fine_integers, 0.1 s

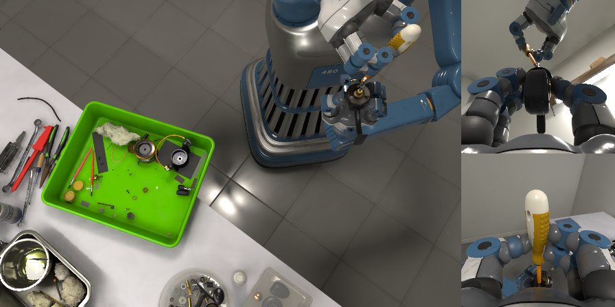R 431 -143 469, 83 53 -17, 52 -85 -7, 12, tips 0 -18 107, 16 17 109, -15 16 109. L 430 -143 320, 6 -19 98, -19 -97 -17, 23, tips 0 23 115, 15 -22 117, -15 -22 117. Camera 687 -402 901, -31 4 -95, 14 99 0
43071,-14292,46937,-20699,-5233,-17100,1162,0,-1765,10672,1553,1718,10895,-1474,1596,10874,43025,-14262,32028,1197,-2683,29463,2252,0,2288,11520,1519,-2205,11660,-1524,-2244,11671

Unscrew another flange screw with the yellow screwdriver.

43112,-14410,46893,-20695,-5227,-17102,0,0,-769,9879,1517,790,10269,-1574,834,10385,43009,-14300,32109,1184,-2678,29464,726,0,689,10619,808,-904,10961,-628,-1030,11059
